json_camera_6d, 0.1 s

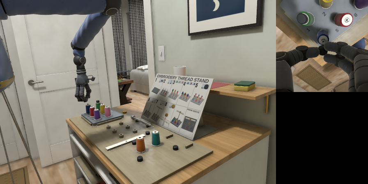R -348 56 1271, 8 98 21, -21 22 -95, 9, tips 0 -17 158, 15 13 160, -15 15 160. Camera 422, -8 -97 -21
{"arm": {"position": [-0.348, 0.056, 1.271], "rotation": [0.975, -0.032, -0.219, -0.207, 0.218, -0.954], "gripper": 0.009, "thumb": [0.000, -0.017, 0.158], "index": [0.015, 0.013, 0.160], "middle": [-0.015, 0.015, 0.160]}}

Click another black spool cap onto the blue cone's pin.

{"arm": {"position": [-0.342, 0.058, 1.270], "rotation": [0.975, -0.034, -0.220, -0.209, 0.191, -0.959], "gripper": 0.000, "thumb": [0.000, -0.012, 0.156], "index": [0.015, 0.009, 0.157], "middle": [-0.015, 0.008, 0.156]}}
